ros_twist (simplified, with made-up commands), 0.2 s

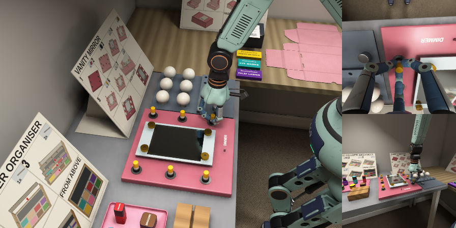R 400 -16 49, 1 0 -100, 54 84 0, 9, tips 0 -13 146, 12 6 145, -10 6 145. Base. Camera 407 822 841, 12 -72 -68, -99 -17 1

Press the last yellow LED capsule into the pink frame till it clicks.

twist: {linear: {x: 0.003, y: -0.004, z: 0.050}, angular: {x: 0.00, y: 0.00, z: 0.00}}
gripper: {position: 0.000}
thumb: {thumb_x: 0.000, thumb_y: -0.080, thumb_z: 0.033}
index: {index_x: 0.094, index_y: 0.059, index_z: 0.062}
middle: {middle_x: -0.084, middle_y: 0.053, middle_z: 0.057}
cmd_vel: {linear: {x: 0.000, y: 0.000}, angular: {z: 0.00}}
